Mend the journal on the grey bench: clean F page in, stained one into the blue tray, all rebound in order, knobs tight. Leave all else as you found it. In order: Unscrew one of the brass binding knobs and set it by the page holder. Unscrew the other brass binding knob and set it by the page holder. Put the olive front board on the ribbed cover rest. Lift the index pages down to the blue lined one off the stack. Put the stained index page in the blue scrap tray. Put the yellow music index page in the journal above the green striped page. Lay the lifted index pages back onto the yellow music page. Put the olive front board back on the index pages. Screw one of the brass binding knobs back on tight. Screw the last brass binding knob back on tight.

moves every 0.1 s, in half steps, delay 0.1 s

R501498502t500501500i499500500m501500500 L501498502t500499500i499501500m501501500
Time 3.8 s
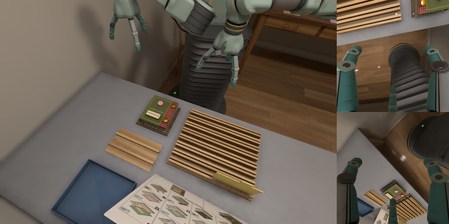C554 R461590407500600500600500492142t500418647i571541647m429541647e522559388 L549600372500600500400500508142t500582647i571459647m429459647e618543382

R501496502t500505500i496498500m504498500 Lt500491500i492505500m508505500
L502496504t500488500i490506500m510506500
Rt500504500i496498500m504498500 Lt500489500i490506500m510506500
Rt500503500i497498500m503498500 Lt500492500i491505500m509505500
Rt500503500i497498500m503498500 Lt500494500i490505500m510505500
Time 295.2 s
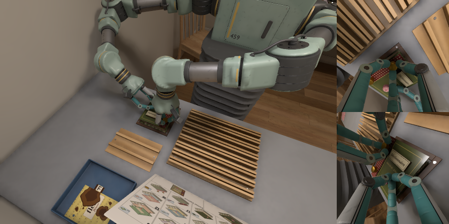C554 R484634354568567469439575527000t500490647i507501645m493501645e444575440 L497632335500600500437500422015t500516646i514492646m487492646e564554320

L503496501498638501500
L503496501498638501500
L503496501500638500500
L503496501500640500500
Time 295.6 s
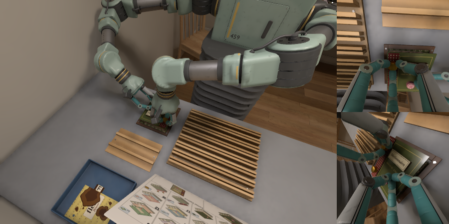C554 R484634354568567469439575527000t500490647i507501645m493501645e444575440 L497632335499600500400499496015t500516646i514492646m487492646e564552321

L503496501500640500500
L503496501498640501500
L503496501498640501500
Ri497501499 L503496501500640500500
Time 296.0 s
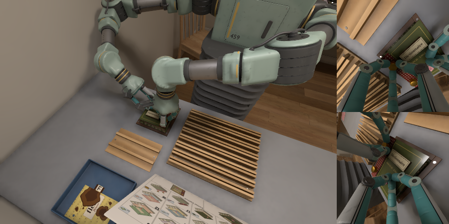C554 R484634354568567469439575527000t500490647i506501645m493501645e444575440 L497632335500600500424500565015t500516646i514492646m487492646e563551321

L503496501500640500500
L503496501500638500500
L503496501498638501500
L503496501500638500500
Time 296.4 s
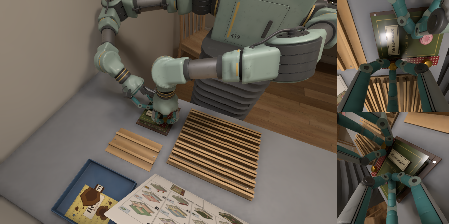C554 R484634354568567469439575527000t500490647i506501645m493501645e444575440 L497632335499600500498500600015t500516646i514492646m487492646e563550321

L503496501500626500500
L503496501500584500500
hold
hold
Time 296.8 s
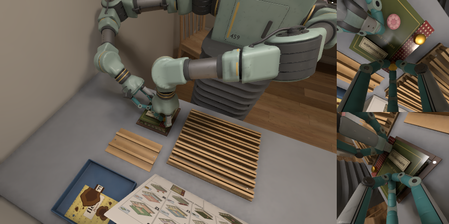C554 R484634354568567469439575527000t500490647i507501645m493501645e444575440 L497632335499600500574500567015t500516646i514492646m487492646e563549322

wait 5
L503494501
Rm503503500
hold
Rt500503498
hold
L503494501500486500500t500493497i491505495m509505496
L503494501500444500500t500498499i498501499m502501499
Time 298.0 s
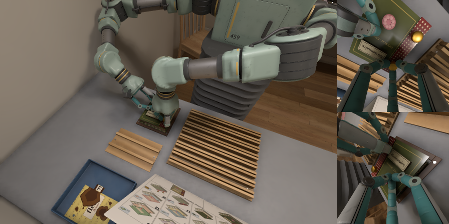C554 R484634354568567469439575527000t500490647i507501645m494501645e444575440 L497632335499600500577500564015t500516646i514492646m487492646e563549322

Rt500504498 L503492501500400500500t500501500i501499500m499500500
L503492501500372500500t500502500i502499500m498499500
L503492501500364500500t500503500i503498500m497499500
L504496500500362500500t500504500i503498500m496499500
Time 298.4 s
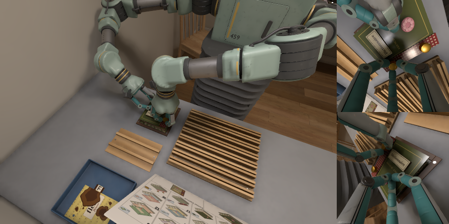C554 R484634354568567469439575527000t500490646i507501645m494501645e444575440 L497631335500600500548500588018t500517647i515492647m486491647e563549322

L504498500500360500500
L504498500500360500500i502498500m498499500
L504498503500360500500m499499500
L503498501501362502500
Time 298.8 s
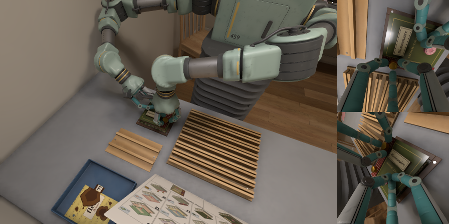C554 R484634354568567469439575527000t500490646i507501645m494501645e444575440 L497631335500600500456500590026t500522647i518490647m482490647e563549322

L503498501501362502500
L503498501501360502500
L502498504500360500500
L504498503500360500500
